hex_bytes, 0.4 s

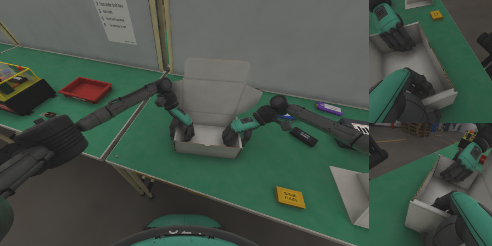R 202 504 291, -14 94 -33, -99 -10 13, 26, tips 15 26 125, 21 67 125, 4 67 125, -13 67 121, -28 70 109. L -23 490 315, -21 88 -42, -98 -18 13, 32, tips 15 -25 125, 21 -68 126, 4 -75 126, -12 -77 121, -28 -70 110. Base. Head 0 46. Camera 529, 0 77 63, 100 0 0

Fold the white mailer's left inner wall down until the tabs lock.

800800800800800800BA880080080080080080080080080080080080080080080081084A7DDA717F1938B908017D48028017F180280080080080080080080A7E9801800800800800800
